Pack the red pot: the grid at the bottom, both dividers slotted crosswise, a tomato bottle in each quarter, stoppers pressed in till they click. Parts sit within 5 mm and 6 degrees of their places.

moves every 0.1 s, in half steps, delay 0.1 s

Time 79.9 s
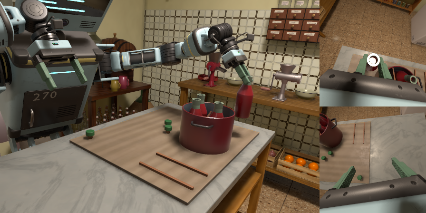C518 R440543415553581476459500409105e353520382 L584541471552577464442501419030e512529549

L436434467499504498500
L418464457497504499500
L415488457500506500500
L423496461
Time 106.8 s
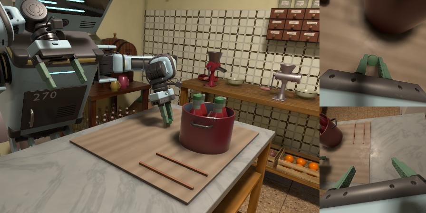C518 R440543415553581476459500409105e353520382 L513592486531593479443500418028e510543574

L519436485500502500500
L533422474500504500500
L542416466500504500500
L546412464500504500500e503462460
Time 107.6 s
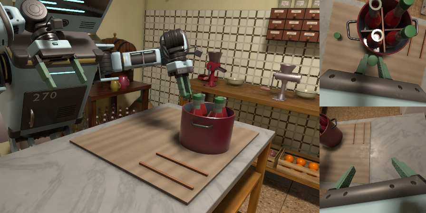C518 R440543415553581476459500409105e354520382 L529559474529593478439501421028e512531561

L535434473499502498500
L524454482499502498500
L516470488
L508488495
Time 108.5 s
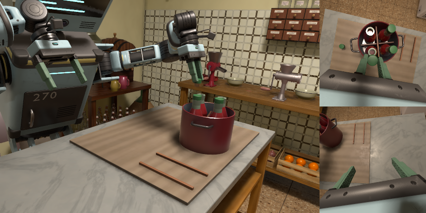C518 R440543415553581476459500409105e354520382 L537545468529593477438501422028e511525552

L516510488
L521522484499502498500
L519532485
L512532492
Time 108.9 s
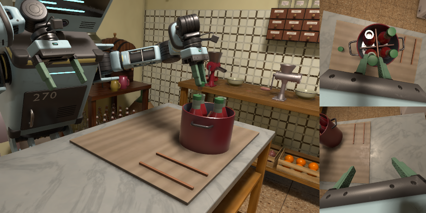C518 R440543415553581476459500409105e354520382 L540549466530593477437501422028e512526550

L504524500
L501520502
L500520500e502504506
L499522498e500500504
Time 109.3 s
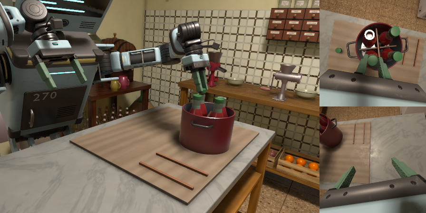C518 R440543415553581476459500409105e354520382 L541554465530593477437501422028e512528550

L501524497501500502500
L500528500
L503540501505500504500
L504548500506500506500
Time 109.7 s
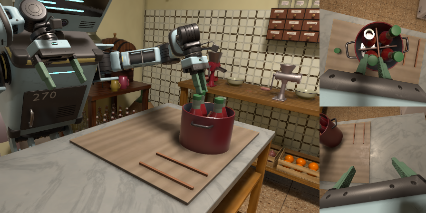C518 R440543415553581476459500409105e353520382 L541556465531592476437500422028e512529551

L503554498507500507500
hold
hold
L504546500
L503536501506500506500
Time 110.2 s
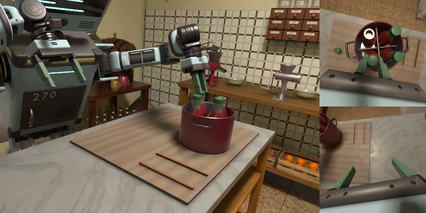C518 R439543416553581476459500409105e354520382 L541556465530592476437500422028e512529551

L503522501504500502500
L501506502501500502500
L501498502
L500490500
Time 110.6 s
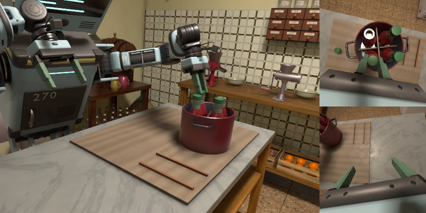C518 R440543415553581476459500409105e354520382 L541556465530592476437500422028e512529551

hold
hold
hold
hold
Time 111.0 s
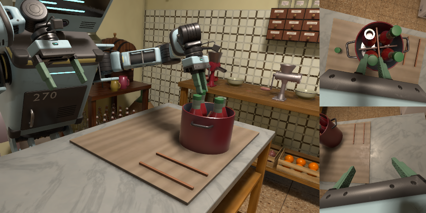C518 R440543415553581476459500409105e354520382 L541555465529593477437500422028e512528550

L500500500499500498500
L500504500498500497520
L498504501
hold
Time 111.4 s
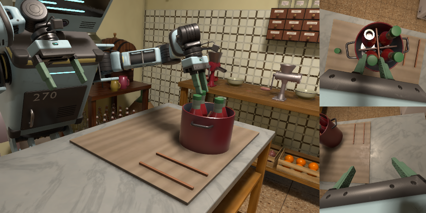C518 R440543415553581476459500409105e354520382 L541555465531592476437500422042e512529551

hold
L501502502
L499492503
L500478507
L508470523499496498500
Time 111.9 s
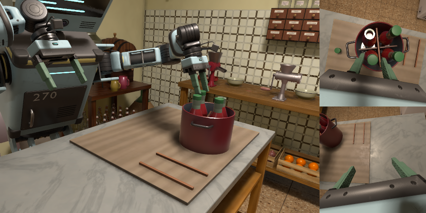C518 R440543415553581476459500409105e354520382 L541555466531592476437501422048e512529551

L523472544497492495509
L544482569495488492500
L558496584495486492500
L562514586494484490500
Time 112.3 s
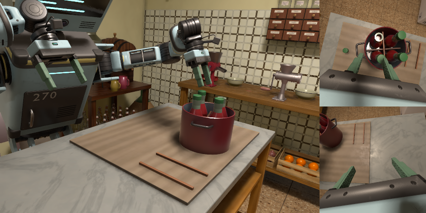C518 R440543415553581476459500409105e353520382 L546549475535590476442501419057e512528559

L557532582495484489500e491526575
L548556569496486490500e487528572
L541578557495486492500
L532594543495488492500
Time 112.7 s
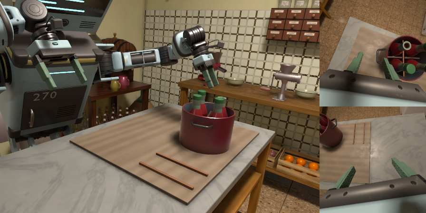C518 R440543415553581476459500409105e353520382 L558556492545586477451502413057e510533574

L526596533496490493500
L518592524497490495500
L512580519497492495500
L508558512
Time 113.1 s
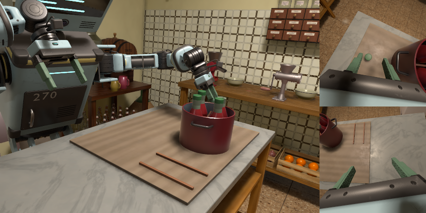C518 R440543415553581476459500409105e353520382 L564576500551583478459501409057e507541584

L504534507499498498500
L501514502
L501504502
L500500500
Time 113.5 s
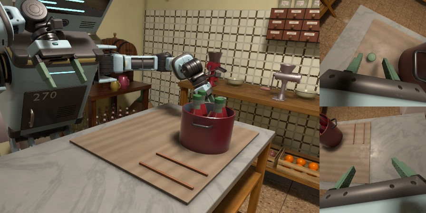C518 R440543415553581476459500409105e353520382 L565585502553582478461501408057e506544586

hold
L500502500
L503508498
L508516497
L511530495
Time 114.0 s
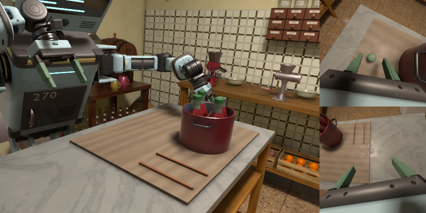C518 R440543415553581476459500409105e353520382 L565586502553582478461501408057e506544585

L513538494500498500500
L513534494
L510522496
L503512498e500496500
